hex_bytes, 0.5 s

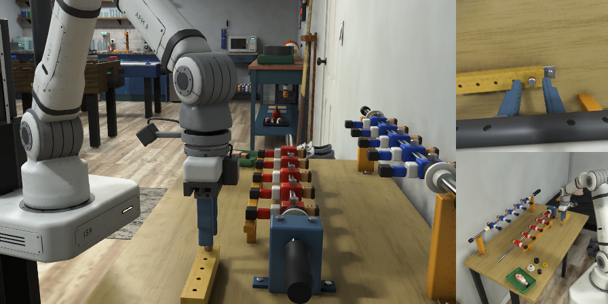R -28 279 667, 1 100 1, 12 -1 99, 29. Camera 331, 0 23 97, 100 0 0

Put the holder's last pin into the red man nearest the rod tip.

7FD7F88B8800800800BBB
